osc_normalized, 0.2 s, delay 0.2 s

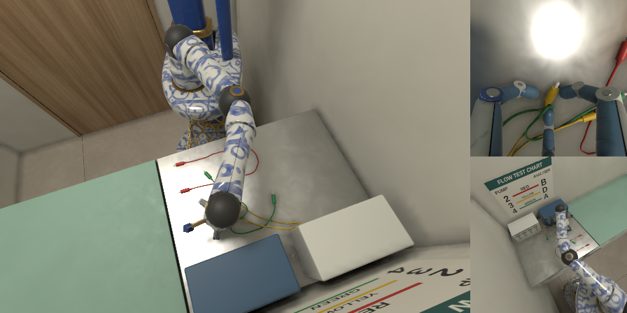R 622 134 5, -15 -15 -98, -99 9 13, 36, tips 0 -26 133, 22 13 132, -23 13 133. Base. Camera 761 218 731, -43 -4 -90, 0 100 -4

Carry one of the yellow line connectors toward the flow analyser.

[-0.011, 0.011, 0.083, 0.000, 0.000, 0.000, 0.47, 0.000, 0.000, 0.000, 0.000, 0.000, 0.000, 0.022, -0.010, -0.016, 0.000, 0.000, 0.000]
